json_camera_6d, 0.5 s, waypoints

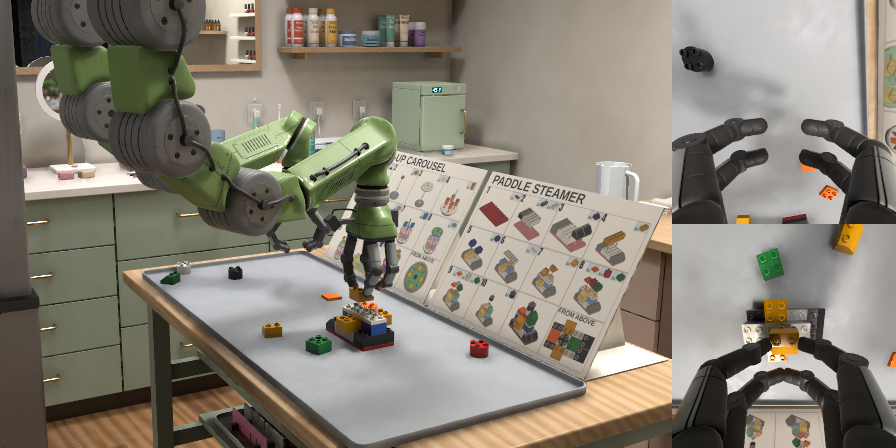R 59 110 1508, -1 98 21, -51 -18 84, 24, tips 18 -19 145, 18 21 145, -18 4 140, -18 -5 141. L -84 58 1827, 0 98 21, 98 -4 21, 33, tips 18 24 131, 18 -24 131, -18 -24 131, -18 25 130. Base. Camera 1348, 0 -98 -21
{"right": {"position": [0.059, 0.110, 1.508], "rotation": [-0.860, 0.094, -0.502, -0.511, -0.185, 0.840], "gripper": 0.024, "thumb": [0.018, -0.019, 0.145], "index": [0.018, 0.021, 0.145], "middle": [-0.018, 0.004, 0.140], "ring": [-0.018, -0.005, 0.141]}, "left": {"position": [-0.084, 0.058, 1.827], "rotation": [-0.215, -0.204, 0.955, 0.977, -0.041, 0.211], "gripper": 0.033, "thumb": [0.018, 0.024, 0.131], "index": [0.018, -0.024, 0.131], "middle": [-0.018, -0.024, 0.131], "ring": [-0.018, 0.025, 0.130]}, "base": [0.000, 0.000, 0.000]}

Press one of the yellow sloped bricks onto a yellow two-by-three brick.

{"right": {"position": [0.093, 0.122, 1.517], "rotation": [-0.866, 0.105, -0.488, -0.499, -0.181, 0.847], "gripper": 0.009, "thumb": [0.018, 0.015, 0.126], "index": [0.018, -0.026, 0.115], "middle": [-0.018, -0.024, 0.119], "ring": [-0.018, 0.025, 0.120]}, "left": {"position": [-0.085, 0.058, 1.827], "rotation": [-0.215, -0.203, 0.955, 0.977, -0.041, 0.211], "gripper": 0.032, "thumb": [0.018, 0.024, 0.131], "index": [0.018, -0.024, 0.130], "middle": [-0.018, -0.024, 0.131], "ring": [-0.018, 0.024, 0.130]}, "base": [0.000, 0.000, 0.000]}
